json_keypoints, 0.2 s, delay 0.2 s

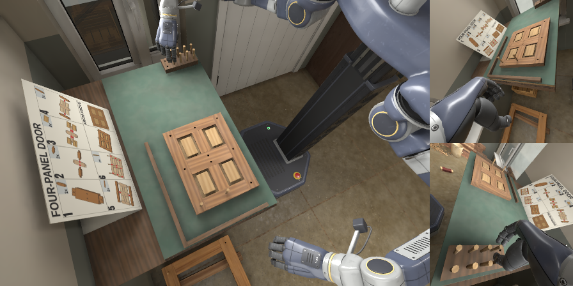R 466 -420 89, 0 0 -100, 49 87 0, 21, tips 15 29 124, 24 65 125, 7 65 125, -10 40 66, -21 39 59. L 434 384 143, 0 0 -100, -71 70 0, 45, tips 14 -17 125, 21 -78 126, 4 -77 126, -13 -78 122, -28 -80 109. Base. Camera 657 256 825, -23 -32 -92, -90 42 8
{"right": {"points": [465.4, -419.5, 209.1, 455.6, -437.6, 89.1, 475.7, -402.2, 89.0], "thumb": [15.1, 29.0, 124.2], "index": [23.8, 64.6, 125.1], "middle": [6.6, 64.8, 125.4], "ring": [-9.9, 40.3, 65.8], "little": [-21.0, 38.5, 59.4]}, "left": {"points": [434.0, 383.4, 263.0, 410.8, 406.7, 143.0, 457.5, 360.8, 143.0], "thumb": [14.3, -16.8, 124.8], "index": [21.1, -77.6, 125.8], "middle": [3.6, -77.0, 125.8], "ring": [-12.8, -78.3, 122.0], "little": [-27.7, -79.6, 109.2]}, "base": [0.0, 0.0, 0.000]}

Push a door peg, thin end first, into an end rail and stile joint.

{"right": {"points": [465.3, -419.5, 209.0, 458.8, -431.9, 89.1, 472.4, -407.9, 89.0], "thumb": [15.2, 35.7, 124.2], "index": [23.8, 56.7, 125.2], "middle": [6.6, 56.1, 125.5], "ring": [-9.6, 40.4, 66.1], "little": [-20.6, 38.5, 59.4]}, "left": {"points": [433.9, 383.5, 263.0, 410.9, 406.5, 143.0, 457.2, 361.0, 143.0], "thumb": [14.4, -16.9, 124.8], "index": [21.1, -77.5, 125.6], "ring": [-12.8, -79.0, 121.9], "little": [-27.7, -79.3, 109.1]}, "base": [0.1, 0.0, 0.000]}
